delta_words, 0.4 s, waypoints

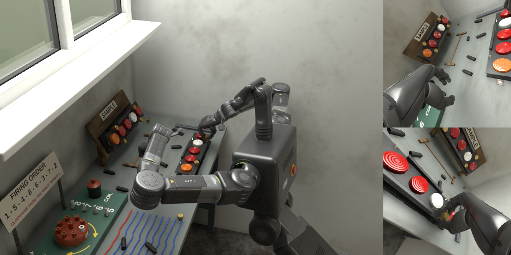R 100 1051 1701, 3 96 26, -97 -4 25, 16, tips 15 31 124, 24 61 126, 6 62 125, -10 43 56, -22 42 51. L -140 976 1364, 0 100 0, 52 0 -85, 35, tips 14 -22 124, 24 -72 126, 6 -72 125, -10 -40 66, -22 -39 59. Base. Camera 1132, 1 51 86, 100 -2 0

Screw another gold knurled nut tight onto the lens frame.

R down 8 cw 3 close 15t502513496i499493498m500495498r500500500l501499501 L down 1 open 1t500500500m499499500r500500500l500500499 B500500500
